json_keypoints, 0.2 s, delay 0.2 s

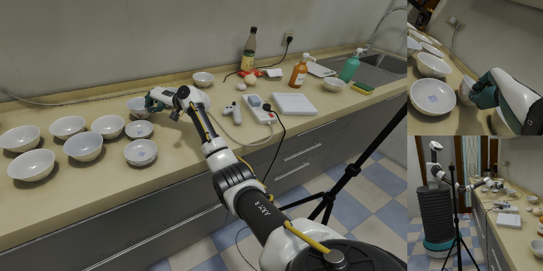R 744 -312 935, 56 28 -78, 70 35 63, 0, tips 17 40 123, 20 53 126, 5 51 124, -12 53 121, -28 49 110. Base. Head -38 37. Camera 107 -58 1383, 57 -49 -66, -61 -79 5
{"arm": {"points": [676.7, -345.5, 1028.7, 737.0, -315.6, 928.8, 750.9, -308.6, 941.3], "thumb": [17.4, 40.0, 123.2], "index": [20.4, 52.9, 126.1], "middle": [4.7, 50.8, 124.2], "ring": [-12.1, 53.2, 121.2], "little": [-27.8, 49.4, 109.6]}, "base": [0.0, 0.0, 0.000], "head": [-0.661, 0.644]}

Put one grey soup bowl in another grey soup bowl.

{"arm": {"points": [672.0, -320.7, 1086.7, 730.5, -284.0, 988.0, 743.7, -276.0, 1000.8], "thumb": [19.5, 73.7, 104.4], "index": [18.6, 26.3, 112.5], "middle": [4.9, 41.5, 119.2], "ring": [-11.7, 49.0, 119.4], "little": [-27.8, 49.3, 109.6]}}
